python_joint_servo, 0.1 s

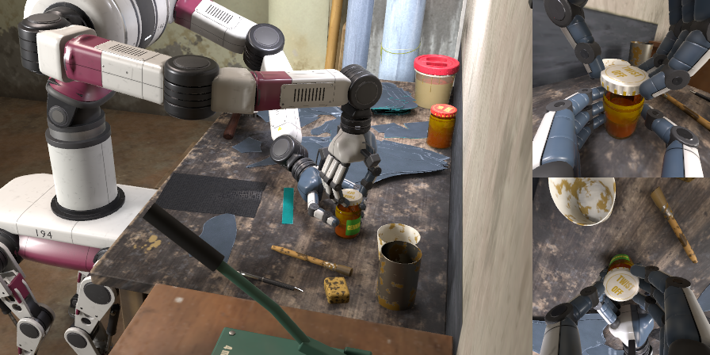R joints 106 18 90 51 87 86 -6, 757 -176 99, 0 -1 -100, -78 -62 0, 46, tips 0 -32 144, 23 22 145, 0 32 147, -23 23 146. L joints 93 1 62 64 137 -30 -133, 753 -171 39, 70 -68 -21, -70 -72 0, 47, tips 0 35 144, 23 -30 147, 0 -31 146, -23 -30 147. Torso joints 104. Camera 883 -1345 771, -22 85 -48, 97 26 1
right.servo_j([1.853, 0.320, 1.568, 0.892, 1.525, 1.504, -0.100])
right.gripper.move(0.046)
right.move_thumb(0.000, -0.032, 0.144)
right.move_index(0.023, 0.022, 0.145)
right.move_middle(0.000, 0.032, 0.147)
right.move_ring(-0.023, 0.023, 0.146)
left.servo_j([1.615, 0.025, 1.091, 1.110, 2.393, -0.526, -2.322])
left.gripper.move(0.047)
left.move_thumb(0.000, 0.035, 0.144)
left.move_index(0.023, -0.030, 0.147)
left.move_middle(0.000, -0.031, 0.146)
left.move_ring(-0.023, -0.030, 0.147)
torso.move(0.104)

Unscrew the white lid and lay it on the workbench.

right.servo_j([1.872, 0.323, 1.572, 0.898, 1.533, 1.525, -0.093])
right.gripper.move(0.031)
right.move_thumb(0.000, -0.008, 0.137)
right.move_index(0.023, 0.013, 0.143)
right.move_middle(0.000, 0.010, 0.142)
right.move_ring(-0.023, 0.013, 0.143)
left.servo_j([1.615, 0.024, 1.091, 1.109, 2.392, -0.526, -2.321])
left.gripper.move(0.034)
left.move_thumb(0.000, 0.036, 0.144)
left.move_index(0.023, -0.031, 0.147)
left.move_middle(0.000, -0.032, 0.146)
left.move_ring(-0.023, -0.031, 0.147)
